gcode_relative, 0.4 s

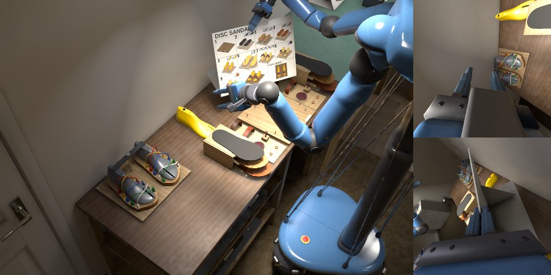R 696 -122 1215, 9 78 -62, 73 -47 -49, 7. L 496 410 1274, 82 0 -57, -55 26 -79, 44. Base. Camera -112 1319 2285, 39 -54 -75, -80 -60 0

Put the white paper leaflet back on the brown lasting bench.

T1 G91 G1 X-2.7 Y112.3 Z0.4 A-0.1 B0.0 C4.8 S4.3
